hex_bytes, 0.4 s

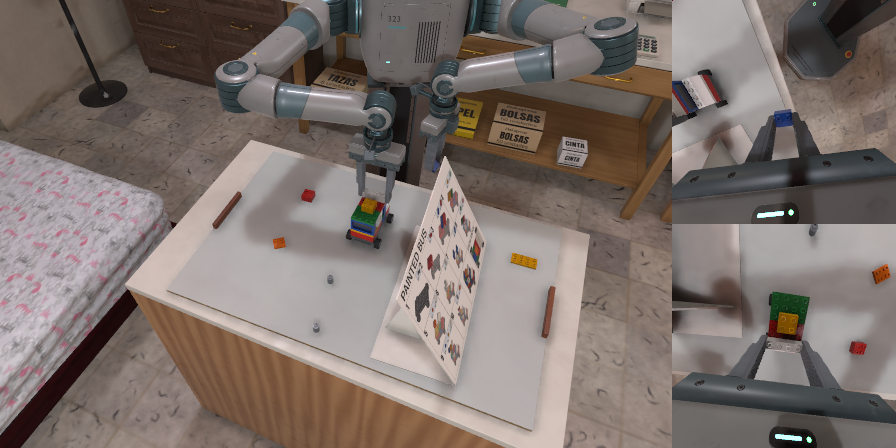R 82 888 885, 0 100 0, -91 0 41, 62. L 250 887 1005, 0 100 0, 59 0 81, 30. Base. Camera 1876, -2 75 66, 100 2 0

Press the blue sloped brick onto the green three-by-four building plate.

7FF8027D0800800800970800800800800800800D6B800800800
